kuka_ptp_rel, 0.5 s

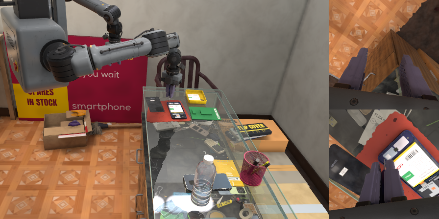R joints 104 18 -117 71 -73 20 -67, 594 -155 1020, 0 0 -100, 50 -86 0, 9. L joints 122 41 -127 109 -69 18 63, 475 252 1061, 0 -1 -100, 100 0 0, 50. Torso joints 459. Base. Camera -258 -1244 1723, 52 69 -50, 82 -56 9

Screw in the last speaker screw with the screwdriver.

R: PTP_REL {A1 -0.30, A2 0.64, A3 0.68, A4 0.21, A5 -0.48, A6 -0.67, A7 63.98}
R: GRIP(0.0)
